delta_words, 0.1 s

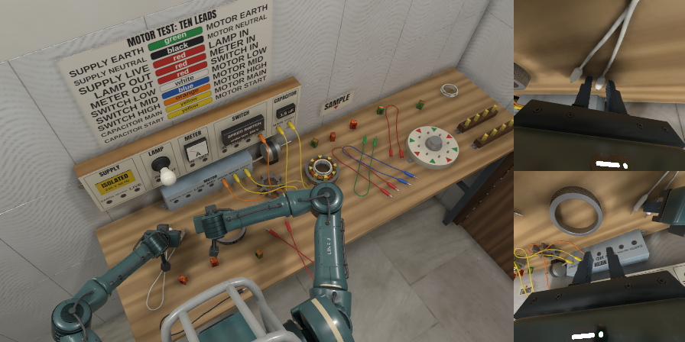R -149 1139 599, -14 82 56, -97 1 -26, 26. L -311 1272 606, 0 82 58, -100 -1 2, 26. Base. Camera 1288, -1 83 56, 100 1 0

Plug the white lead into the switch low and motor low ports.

R right 0 L down 3 away 4 tipaway 0 B500500500
